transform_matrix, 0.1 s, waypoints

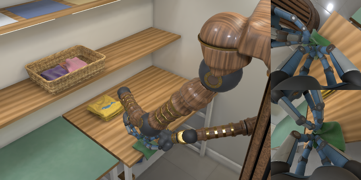R 534 77 79, 82 32 -48, -40 -27 -87, 11, tips 0 -21 175, 8 -2 183, -10 9 178, -12 -5 178. L 599 72 89, -41 -1 -91, 12 99 -6, 3, tips 0 12 179, 11 -5 178, -1 -11 180, -15 2 179. Base. Camera -221 910 1196, 59 -59 -55, -72 -70 -3
right matrix: 0.406 -0.401 0.821 0.534 -0.909 -0.274 0.316 0.077 0.098 -0.874 -0.476 0.079; gripper: 0.011; thumb: 0.000 -0.021 0.175; index: 0.008 -0.002 0.183; middle: -0.010 0.009 0.178; ring: -0.012 -0.005 0.178
left matrix: -0.904 0.116 -0.411 0.599 0.131 0.991 -0.009 0.072 0.406 -0.062 -0.912 0.089; gripper: 0.003; thumb: 0.000 0.012 0.179; index: 0.011 -0.005 0.178; middle: -0.001 -0.011 0.180; ring: -0.015 0.002 0.179
base: 0.000 0.000 0.000

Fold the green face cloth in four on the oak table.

right matrix: 0.457 -0.361 0.813 0.529 -0.870 -0.372 0.324 0.083 0.185 -0.855 -0.484 0.071; gripper: 0.000; thumb: 0.000 0.000 0.160; index: -0.047 0.000 0.138; middle: 0.000 -0.033 0.141; ring: 0.030 0.000 0.143
left matrix: -0.889 0.210 -0.407 0.603 0.234 0.972 -0.009 0.078 0.394 -0.103 -0.913 0.082; gripper: 0.000; thumb: 0.000 -0.019 0.156; index: -0.030 0.000 0.143; middle: 0.000 0.034 0.140; ring: 0.029 0.000 0.142
base: 0.001 0.000 0.000
